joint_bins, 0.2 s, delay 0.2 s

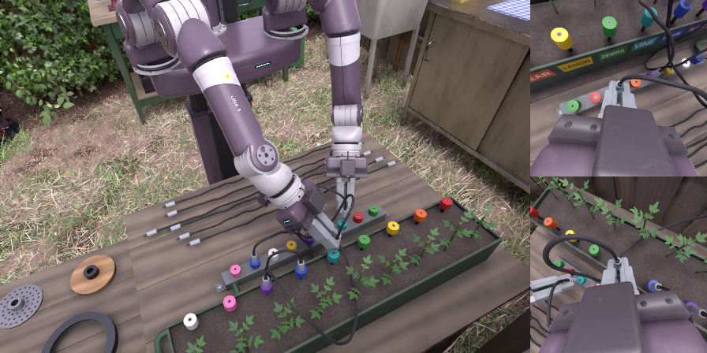R joints -10 41 63 33 -101 -20 78, 631 -8 162, 52 44 -73, 65 -76 1, 11. L joints -2 33 73 57 -42 -29 17, 534 99 95, 58 -34 -74, -51 -86 0, 11. Torso joints 871. Base. Camera 920 -247 706, -66 25 -70, 42 91 -6

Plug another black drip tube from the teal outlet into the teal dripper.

128 128 128 128 128 128 128 1 128 128 128 128 128 128 128 0 128 128 128 128
